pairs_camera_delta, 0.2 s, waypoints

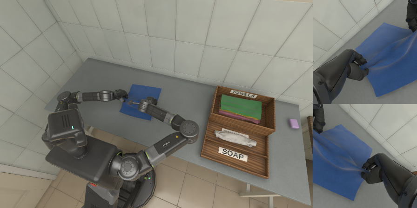R -52 20 1111, 5 50 86, 24 -84 48, 3, tips 16 42 123, 21 60 125, 4 59 124, -13 56 122, -28 58 109. L -244 -30 1160, 12 52 85, -40 80 -44, 6, tips 15 -40 123, 21 -61 125, 4 -62 125, -13 -57 121, -28 -59 109. Base. Camera 1010, -7 -53 -84

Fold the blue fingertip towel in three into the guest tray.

R: position x=+2 y=-16 z=-15 rotation rx=+0.7 ry=+0.2 rz=-0.2 grip=-3 thumb thumb_x=+0 thumb_y=+11 thumb_z=-4 index index_x=-1 index_y=-9 index_z=-3 middle middle_x=+0 middle_y=-4 middle_z=-1 ring ring_x=+0 ring_y=-1 ring_z=+0 little little_x=+0 little_y=-1 little_z=+0 | L: position x=+2 y=-16 z=-15 rotation rx=+0.9 ry=+0.5 rz=+0.2 grip=-6 thumb thumb_x=+1 thumb_y=-11 thumb_z=-4 index index_x=+0 index_y=+9 index_z=-3 middle middle_x=+0 middle_y=+4 middle_z=-1 ring ring_x=+0 ring_y=+1 ring_z=+0 little little_x=+0 little_y=+1 little_z=+0 | base forward=+0 left=+0 turn_left=+0.0
